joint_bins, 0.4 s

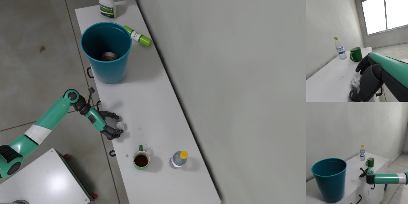R joints -17 6 83 -64 -90 147, 620 -82 37, 63 -41 -66, -42 -89 14, 65, tips 21 15 153, 30 101 155, 6 100 155. Camera 434 -419 1161, 33 26 -91, 75 -65 9

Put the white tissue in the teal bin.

131 132 119 129 133 131 136 128 128 128 128 127 128 128 127 128
